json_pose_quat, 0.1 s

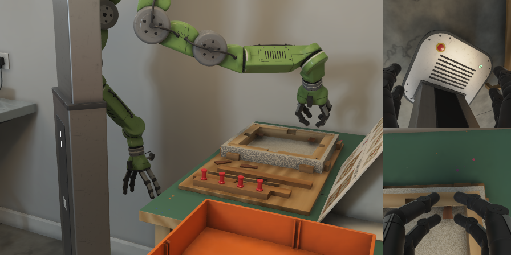R 600 -254 922, 41 34 -85, 64 -77 0, 19, tips 18 -18 147, 18 17 147, -18 17 146, -18 -18 147. L 138 153 571, 6 -17 -98, 43 -89 18, 126, tips 18 74 147, 18 -74 147, -18 -74 147, -18 74 147. Base. Camera -395 -1419 1308, 41 87 -28, 91 -42 2
{"right": {"position": [0.600, -0.254, 0.922], "rotation": [0.092, -0.905, -0.327, -0.258], "gripper": 0.019, "thumb": [0.018, -0.018, 0.147], "index": [0.018, 0.017, 0.147], "middle": [-0.018, 0.017, 0.146], "ring": [-0.018, -0.018, 0.147]}, "left": {"position": [0.138, 0.153, 0.571], "rotation": [0.089, 0.971, 0.222, 0.011], "gripper": 0.126, "thumb": [0.018, 0.074, 0.147], "index": [0.018, -0.074, 0.147], "middle": [-0.018, -0.074, 0.147], "ring": [-0.018, 0.074, 0.147]}, "base": [0.000, 0.000, 0.000]}

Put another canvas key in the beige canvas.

{"right": {"position": [0.599, -0.254, 0.922], "index": [0.018, 0.018, 0.147], "middle": [-0.018, 0.018, 0.146]}, "base": [0.000, 0.001, -0.008]}
